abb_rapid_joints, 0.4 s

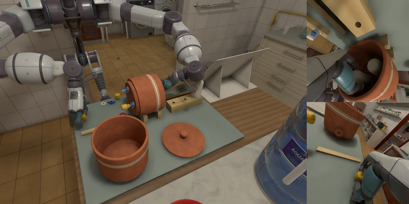R joints 103 41 -97 118 39 -90 105, 677 -100 26, 1 0 -100, 92 -38 1, 24, tips 24 27 133, 25 89 135, 9 54 92. L joints 106 53 -97 70 154 -96 111, 711 249 156, -14 -98 12, 61 1 79, 41, tips 22 -28 153, 30 -88 154, 6 -90 154. Torso joints 462. Base. Camera 1372 -52 656, -68 35 -64, 44 90 2
T_ROB_R: MoveAbsJ [103.2,40.5,-96.9,118.0,38.6,-90.2,104.5], vmax, fine, tool0;
T_ROB_R: g_MoveTo 24.3;
T_ROB_R: Set_thumb [24.1,26.9,133.5];
T_ROB_R: Set_index [24.8,89.3,135.2];
T_ROB_R: Set_middle [8.9,53.9,91.9];
T_ROB_L: MoveAbsJ [105.8,52.7,-96.6,70.4,154.1,-95.9,111.3], vmax, fine, tool0;
T_ROB_L: g_MoveTo 40.7;
T_ROB_L: Set_thumb [21.6,-28.0,152.9];
T_ROB_L: Set_index [30.2,-88.1,154.4];
T_ROB_L: Set_middle [5.7,-90.2,154.5];
Set_torso [461.5];
Set_base [0.0,0.0,0.0];

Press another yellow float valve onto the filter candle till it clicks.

T_ROB_R: MoveAbsJ [103.2,40.5,-97.0,118.0,38.5,-90.2,104.6], vmax, fine, tool0;
T_ROB_R: g_MoveTo 15.2;
T_ROB_R: Set_thumb [24.1,31.8,133.5];
T_ROB_R: Set_index [25.5,80.6,135.2];
T_ROB_R: Set_middle [8.9,54.6,91.7];
T_ROB_L: MoveAbsJ [105.8,52.7,-96.6,70.3,154.0,-96.1,111.1], vmax, fine, tool0;
T_ROB_L: g_MoveTo 25.5;
T_ROB_L: Set_thumb [22.1,-53.9,145.9];
T_ROB_L: Set_index [29.5,-69.9,149.4];
T_ROB_L: Set_middle [6.3,-80.0,151.3];
Set_base [-0.2,0.0,0.0];
